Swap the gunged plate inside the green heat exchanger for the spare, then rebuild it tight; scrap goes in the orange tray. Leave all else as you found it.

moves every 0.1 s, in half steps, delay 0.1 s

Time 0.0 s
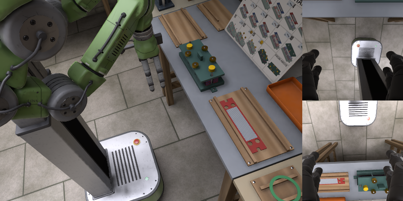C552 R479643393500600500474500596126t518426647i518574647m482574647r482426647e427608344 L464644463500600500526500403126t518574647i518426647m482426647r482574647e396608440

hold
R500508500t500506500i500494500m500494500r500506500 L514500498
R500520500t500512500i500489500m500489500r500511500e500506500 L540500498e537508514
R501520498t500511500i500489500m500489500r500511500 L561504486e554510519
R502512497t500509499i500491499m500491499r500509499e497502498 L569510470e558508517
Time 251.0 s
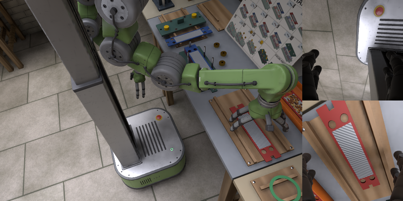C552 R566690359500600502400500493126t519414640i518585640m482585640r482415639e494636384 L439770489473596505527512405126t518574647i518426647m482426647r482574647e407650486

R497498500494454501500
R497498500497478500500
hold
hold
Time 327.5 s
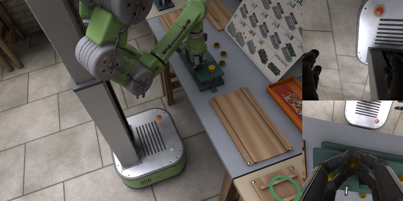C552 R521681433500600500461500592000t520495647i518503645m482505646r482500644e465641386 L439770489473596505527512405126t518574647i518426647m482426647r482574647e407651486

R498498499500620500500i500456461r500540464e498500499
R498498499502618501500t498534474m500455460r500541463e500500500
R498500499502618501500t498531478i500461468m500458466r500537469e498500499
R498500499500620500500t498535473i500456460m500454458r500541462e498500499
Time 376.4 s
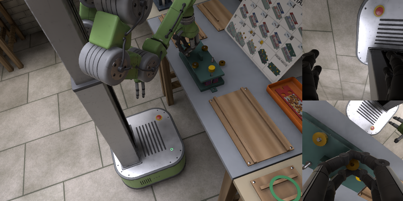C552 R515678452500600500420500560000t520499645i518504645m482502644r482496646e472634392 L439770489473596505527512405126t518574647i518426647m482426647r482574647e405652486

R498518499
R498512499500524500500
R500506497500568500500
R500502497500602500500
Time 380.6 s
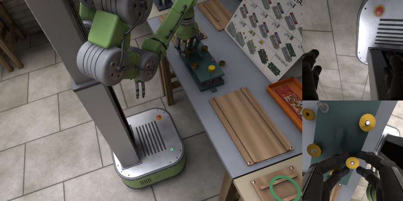C552 R515678452500600500427500432013t518486647i518515647m482515647r482485646e471632391 L439770489473596505527512405126t518574647i518426647m482426647r482574647e405652486

R500500500500382500500e500498500
R501498498500380500500e500498500
R500500500500382500500e500502500
R500500500500382500500e500500500
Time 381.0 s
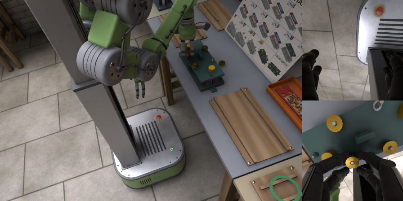C552 R515678452500600500503500400013t518486647i518515647m482515647r482485646e471632391 L439770489473596505527512405126t518574647i518426647m482426647r482574647e405652486

R500502500500380500500e500500500
R500506497500380500500t500503500i500496500m500497500r500502500
R500510497500380500500t500505500i500494500m500495500r500504500e498502499 Le500498500
R501508498500390500500t500505500i500495500m500495500r500505500e500506500
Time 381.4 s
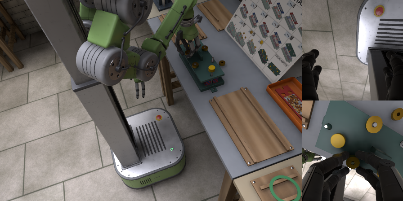C552 R515680452500600500584500446009t518488647i518513647m482513647r482487646e471631391 L439770489473596505527512405126t518574647i518426647m482426647r482574647e405652486

R502504501500430500500t501500500i500499499m500494500r500505500
R500502500500480500500t500498500m500494500r500505500
R498500499500542500500m500494500r500505500
R498500499500592500500r500505500
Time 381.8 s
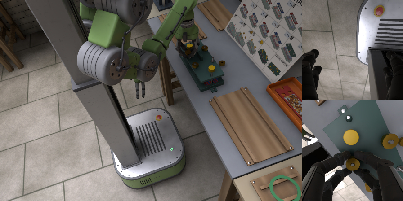C552 R515680452500600500595500470007t518488647i518511646m482507647r482492647e471632391 L439770489473596505527512405126t518574647i518426647m482426647r482574647e405652486

R500500500500616500500t500514494i500481491m500481489r500518490
R500500500500618500500t500528485i500463477m500463473r500535475
R500500500501618498500t500535475i500455462m500453456r500544459
R500498500501620498500t500530478i500458464m500455458r500543461
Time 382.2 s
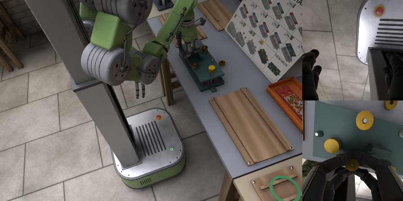C552 R515681452500600500544500410000t519498643i518504643m482505646r482495645e472636392 L439770489473596505527512405126t518574647i518426647m482426647r482574647e405652486

R498496499500620500500t499527480i500460466m500454459r500544462
R500496500500620500500e502508504
R500498500500620500500i500459465e500500500
R500498500501618498500e500496500
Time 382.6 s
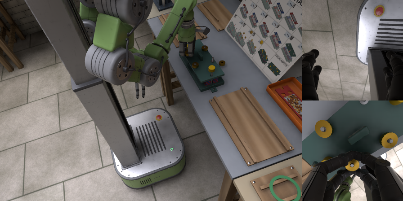C552 R515681452500600500460500408000t520499642i518505644m482505646r482496645e472640392 L439770490473596505527512405126t518574647i518426647m482426647r482574647e405652486

R500498500501618498500
R500498500500620500500e502502501
R501498498500620500500i500458463e500496500
R500498497500620500500t498524482e500496500
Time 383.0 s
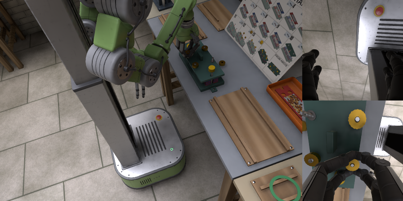C552 R515681452500600500405500470000t520500641i518505645m482505646r482496645e472641392 L439770489473596505527512405126t518574647i518426647m482426647r482574647e406651486

R500498497500618500500e500500500
R500498497500618500500e500498500
R500498497500620500500e500500500
R500498497500620500500e500500500
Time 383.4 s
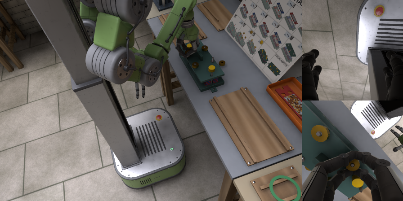C552 R515681453500600500421500561000t520500641i518506646m482505646r482496645e472640393 L439770490473596505527512405126t518574647i518426647m482426647r482574647e406651486

R498498499500620500500i500456461e498500499
R498498499501620498500e497498498
R498498499501618498500e497500498
R498498499502618501500e498500499
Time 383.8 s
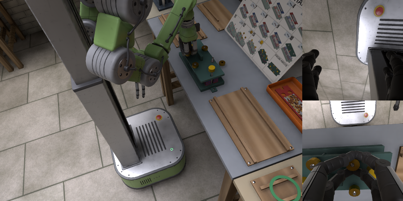C552 R515681452501600500485500599000t520500641i518507646m482505646r482496645e472640393 L439770489473596505527512405126t518574647i518426647m482426647r482574647e406651486

R498498499502620501500e500502500
R498498499500620500500e498502499
R498498499500618500500
R498498499500612500500t499523483r500543462
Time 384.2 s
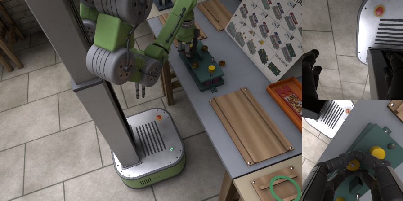C552 R515681452500600500564500576000t520501641i518507646m482505646r482496645e472641393 L439770489473596505527512405126t518574647i518426647m482426647r482574647e406651486

R498498499501572498500t499516490i500464473m500464473r500534475e500508500
R498498499501528498500t499499500i500486491m500488492r500511493
R498498499500504500500t499487505i500505500m500507500r500492501
Rt499485506i500508501m500509501r500490502
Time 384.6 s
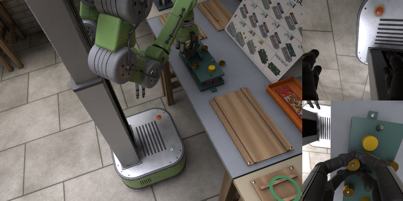C552 R515681452500600500591500542000t520498642i518506645m482506645r482494645e473642393 L439770489473596505527512405126t518574647i518426647m482426647r482574647e406651486

Rt499486505i500510502m500508501
Rt499494502i500508501m500507501
Rt499499500i500503500m500503500r500498500
Ri500500501m500501500
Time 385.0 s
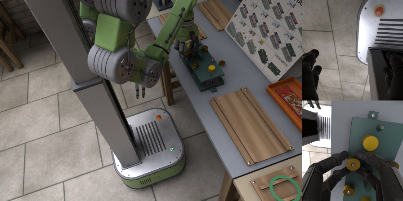C552 R515680452500600500590500543015t519485647i518515647m482514647r482486647e473642393 L439770489473596505527512405126t518574647i518426647m482426647r482574647e406651486

Ri500499500
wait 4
R500500500
hold
hold
R500494500500452500500
R500488500500404500500e496464495 Le500502500
R501488498500382500500e495460494 Le500502500
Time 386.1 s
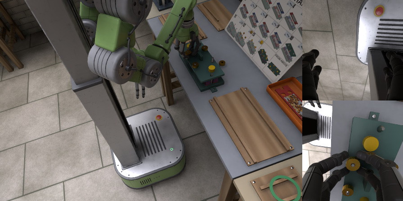C552 R515680453500600500579500562013t518485647i518515647m482515646r482486646e472639393 L439770489473596505527512405126t518574647i518426647m482426647r482574647e406651486

R501494498500382500500e496468495 Le500502500
R500500500500382500500
R500500500500382500500
R500500500500382500500
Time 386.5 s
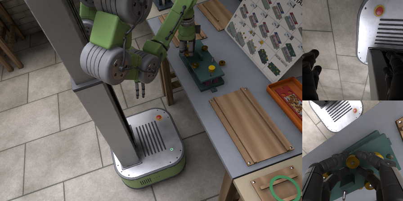C552 R515679453500600500505500600013t518485647i518515647m482515646r482485646e472633391 L439770489473596505527512405126t518574647i518426647m482426647r482574647e406651486

R500500500500382500500
R498500499500382500500e500496500
R500498497500382500500e502504501
R501500498498382499500
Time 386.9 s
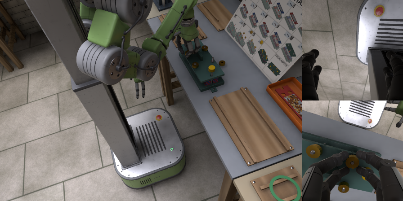C552 R515679453500600501435499576013t518485647i518515647m482515646r482486646e471631391 L439770489473596505527512405126t518574647i518426647m482426647r482574647e405651486

R502500501498380499500e502498501
R500502500500380500500e502504501
R500500500500382500500e502508501 Le497500500
R500498497500382500500e500500500
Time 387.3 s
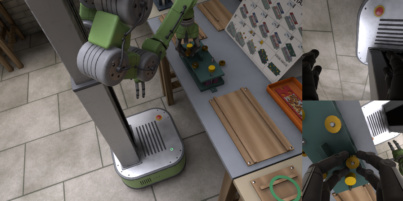C552 R515679453500600500400500501013t518485647i518515647m482515646r482486646e471632391 L439770490473596505527512405126t518574647i518426647m482426647r482574647e405652486

R498500499500382500500e500498500
R500500500500380500500e502500501
R500500500498380499500e502500501
R501500498498382499500e500498500
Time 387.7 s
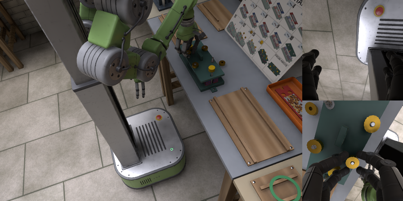C552 R515679453500600500443500418013t518485647i518515647m482515646r482486646e471632391 L439770489473596505527512405126t518574647i518426647m482426647r482574647e405652486

R498500499500382500500e500500500
R498500499499380502500e500502500
R500500500500380500500e500500500
R500502500500382500500e500500500
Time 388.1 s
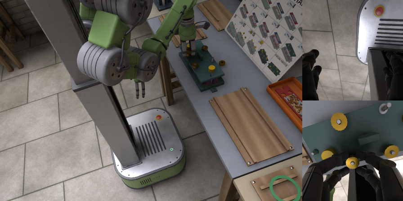C552 R515679452500600500525500403013t518485647i518515647m482515646r482486646e471632391 L439770489473596505527512405126t518574647i518426647m482426647r482574647e405652486

R501506498500382500500t500503500i500497500m500498500r500502500
R501508498500380500500t500505500i500495500m500495500r500504500e498502499 Le500498500
R503510500499388502500t500505500r500504500e500502500
R502504501500430500500t500505500i500501500m500495500r500505500
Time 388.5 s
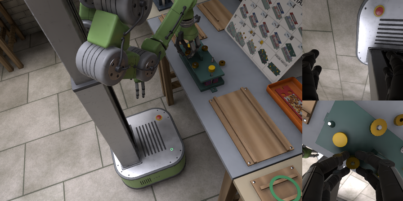C552 R515680452500600500589500455007t518489647i518512647m482512647r482488646e471632391 L438770489473596505527512405126t518574647i518426647m482426647r482574647e405652486

R500502500500480500500t500505500i500502500m500495500r500505500
R498500499500544500500t500505500m500495500r500505500
R500500500502592501500m500495500r500499500
R501500498502614501500t500514493i500479491m500480490r500520490
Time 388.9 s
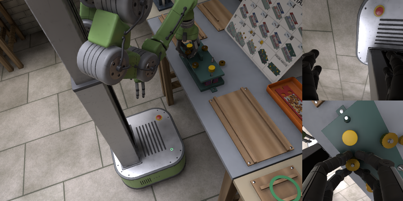C552 R515681452500600500589500454003t518493647i518513647m482508647r482493647e471633391 L439770489473596505527512405126t518574647i518426647m482426647r482574647e406651486

R501500498500618500500t500527482i500461475m500463473r500537474
R500500500500620500500t500535473i500454462m500454457r500547459
R500498500500620500500t499532475i500459466m500457461r500542463
R500498500500618500500
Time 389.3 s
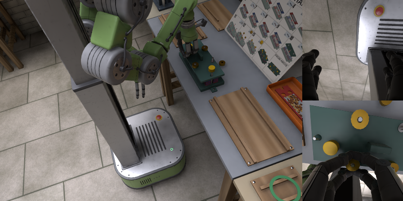C552 R515681452500600500534500406000t520498645i518504643m482504645r482498644e472637392 L439770490473596505527512405126t518574647i518426647m482426647r482574647e405651486

R500498500500618500500
R500498500500620500500e502506501
R500498500500620500500
R501498498498620499500e500496500 Le503500500
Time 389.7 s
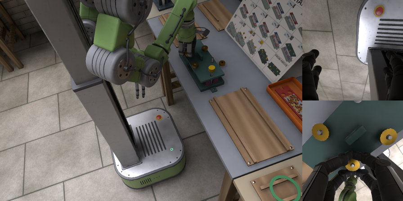C552 R515681452500600501442500419000t520497646i518504643m482504645r482498644e472641392 L439770489473596505527512405126t518574647i518426647m482426647r482574647e406651486

R501498498498618499500e500496500
R500498500500618500500e500498500
R501498498500618500500e500500500
R501498498500618500500i500461467m500455460e500500500
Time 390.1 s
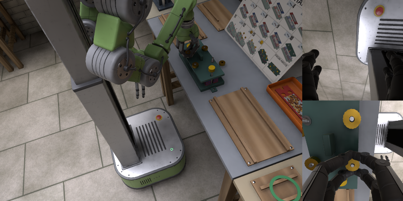C552 R515681453500600500402500480000t520497645i518503643m482505646r482498644e472641393 L439770490473596505527512405126t518574647i518426647m482426647r482574647e406651486

R501498498500620500500e500498500
R501498498500620500500e500498500
R501498498500620500500e500498500
R500498500500618500500m500455459e500502500
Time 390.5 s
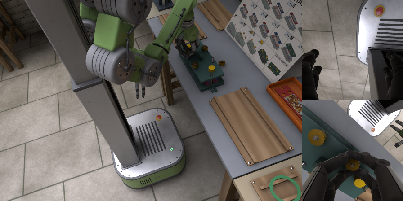C552 R515681453500600500428500570000t520496646i518503643m482505646r482499644e472641393 L439770490473596505527512405126t518574647i518426647m482426647r482574647e406651486

R500498500500618500500t498534474e500502500
R498498499500620500500e498500499
R498498499500620500500e498496499
R498498499500618500500e498498499
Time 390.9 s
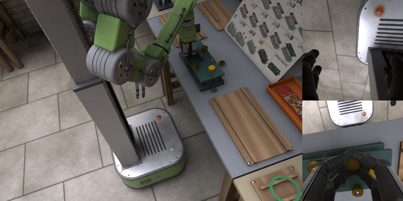C552 R515681453500600500506500600000t520495646i518503643m482505646r482499644e472641393 L439770489473596505527512405126t518574647i518426647m482426647r482574647e406651486

R498498499503618500500e498500499
R500498500503620500500e498502499
R498498499500612500500t498534474i500461468m500455460r500540465
R500498500500572500500t498526482i500470479m500465473r500530477
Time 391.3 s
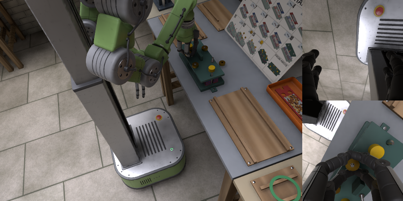C552 R515681452500600500572500569000t520495646i518503643m482505646r482499644e472641392 L439770489473596505527512405126t518574647i518426647m482426647r482574647e405651486

Rt499507495i500491496m500487492r500508495
R498498499500504500500t499492500i500509503m500507500r500489502
Rt499491501i500512504m500510501r500487503
Ri500514504r500486504
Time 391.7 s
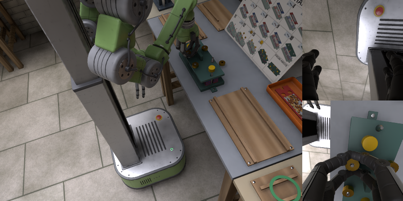C552 R516681452500600500590500543000t520494645i518503643m482505645r482498643e473642393 L439770489473596505527512405126t518574647i518426647m482426647r482574647e405651486

Rt499495501i500511503m500508502r500489503
Ri500504501m500503501r500496501
Ri500499500m500501500r500500499
Rt500500499m500499499r500502499
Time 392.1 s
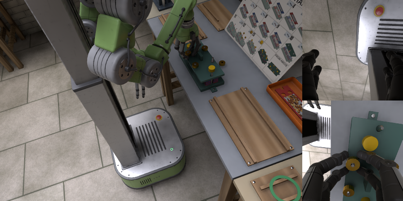C552 R515681452500600500590500543015t518485647i518516647m482515647r482485647e473642393 L439770489473596505527512405126t518574647i518426647m482426647r482574647e405651486

Rt500501500
R500500500
hold
R500498500500492500500
R500492500500452500500
R501488498500410500500
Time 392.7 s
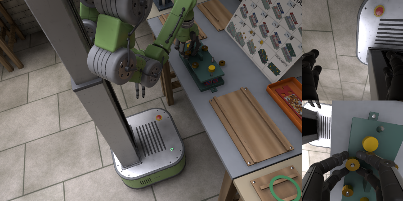C552 R515680453500600500584500555012t518486647i518514647m482514646r482486646e473641393 L439770489473596505527512405126t518574647i518426647m482426647r482574647e405651486

R500490500500386500500
R498496499500382500500e495470494 Le498500499
R498500499500382500500
R501500498500380500500
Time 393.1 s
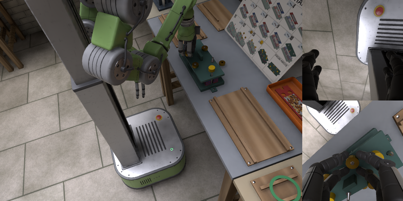C552 R515679453500600500526500597012t518486647i518514647m482514646r482486646e472637392 L439770489473596505527512405126t518574647i518426647m482426647r482574647e405652486

R501498498500380500500
R500498500500382500500
R500500500500382500500e500490500
R500500500500382500500e500498500
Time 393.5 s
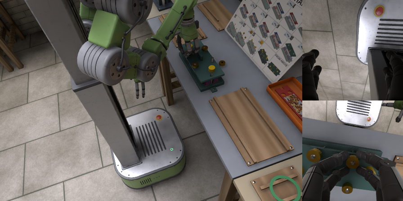C552 R515679453500600500435499576012t518486647i518514647m482514646r482487646e471632391 L439770489473596505527512405126t518574647i518426647m482426647r482574647e405652486

R503500500498382499500e502502501
R503500500500380500500e502502501
R500500500500380500500
R498500499500382500500e500498500
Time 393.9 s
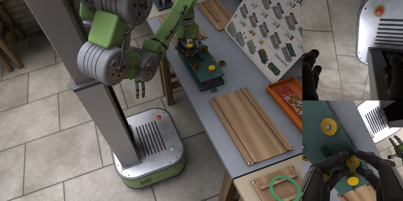C552 R516679453500600500401500511012t518486647i518514647m482514646r482486646e471632391 L439770489473596505527512405126t518574647i518426647m482426647r482574647e405652486

R498500499498382499500e502506501 Le497500500
R500498500500380500500
R500500500500380500500e500498500 Le500496500
R501500498500382500500e500504500
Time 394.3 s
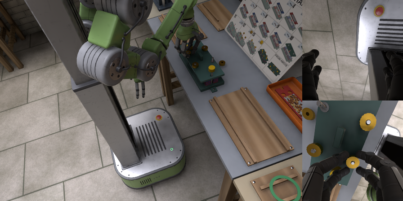C552 R515679453500600500427500432012t518486647i518514647m482514646r482486646e471632391 L439770489473596505527512405126t518574647i518426647m482426647r482574647e405652486

R500498500500382500500e500504500
R498500499500382500500e500498500
R498500499500382500500e500498500
R501500498500380500500e500502500
